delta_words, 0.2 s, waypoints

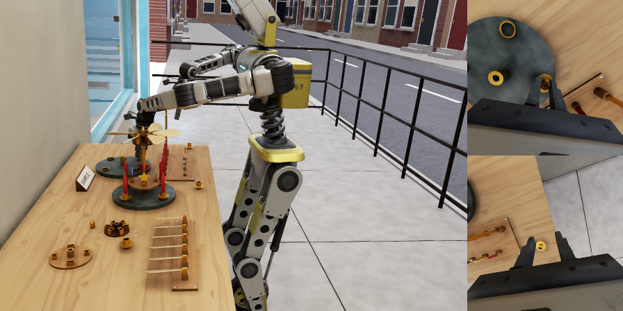R -230 464 1862, -21 98 0, -4 -1 100, 40. L -344 564 1602, -16 98 15, 65 -1 76, 17. Base. Camera 610, 2 33 95, 100 -5 0

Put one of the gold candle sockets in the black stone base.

R right 0 L right 2 down 1 near 1 tipaway 0 open 11 B500500500
